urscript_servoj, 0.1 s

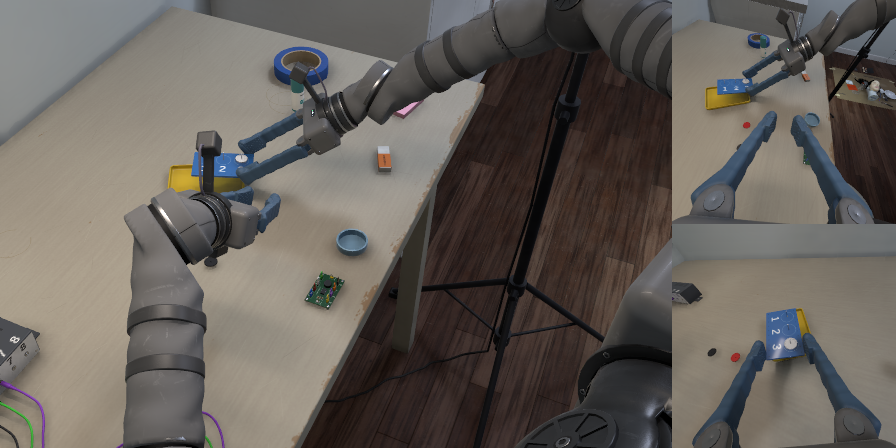R joints 87 22 -137 56 42 23 -126, 785 -124 63, 59 62 -52, 71 -70 -2, 58. L joints 43 28 -42 95 -124 67 -47, 617 5 160, 32 -78 -54, -92 -38 0, 24. Camera 34 497 865, 48 -53 -70, -73 -68 2
servoj([1.5163, 0.3911, -2.3834, 0.9773, 0.7316, 0.3999, -2.2044]) # right
rq_move(135) # right
servoj([0.7464, 0.4944, -0.7404, 1.6604, -2.1605, 1.1713, -0.8234]) # left
rq_move(206) # left

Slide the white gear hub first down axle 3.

servoj([1.5237, 0.2160, -2.5491, 0.7408, 0.4594, 0.5077, -1.8022]) # right
rq_move(151) # right
servoj([0.7479, 0.4937, -0.7406, 1.6581, -2.1584, 1.1722, -0.8257]) # left
